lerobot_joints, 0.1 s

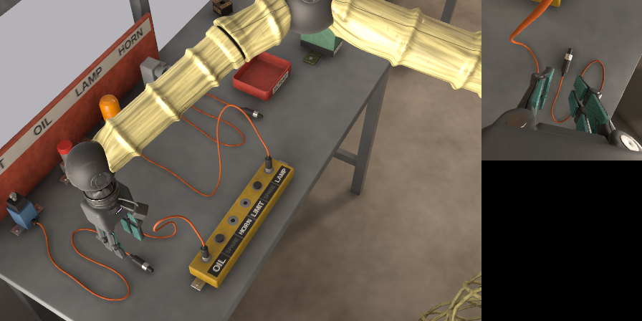R joints 105 18 58 70 119 72 -107, 903 -52 924, -6 4 -100, 51 86 0, 40. Torso joints 636. Camera 561 513 1953, 10 -60 -79, -99 -11 -4
{"j1.pos": 105.3, "j2.pos": 17.7, "j3.pos": 57.9, "j4.pos": 69.5, "j5.pos": 118.6, "j6.pos": 72.1, "j7.pos": -107.2, "grip.pos": 35, "t1.pos": 636.0}

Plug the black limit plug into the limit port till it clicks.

{"j1.pos": 104.1, "j2.pos": 17.4, "j3.pos": 57.4, "j4.pos": 69.8, "j5.pos": 117.4, "j6.pos": 70.4, "j7.pos": -107.0, "grip.pos": 23, "t1.pos": 636.1}
